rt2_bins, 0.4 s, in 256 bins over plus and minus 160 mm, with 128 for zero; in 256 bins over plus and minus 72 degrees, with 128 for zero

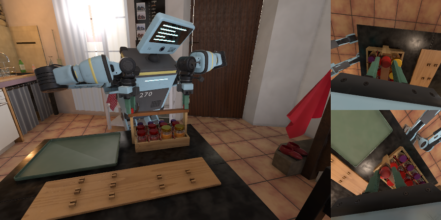R 358 -251 933, -1 0 -100, -66 75 0, 34. L 456 10 934, 1 1 -100, 88 -47 1, 34. Base. Camera 1021 -483 1172, -79 51 -33, 55 84 -1

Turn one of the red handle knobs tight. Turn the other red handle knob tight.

0 128 128 128 128 128 132 254 128 128 128 128 128 132 254 128 128 128
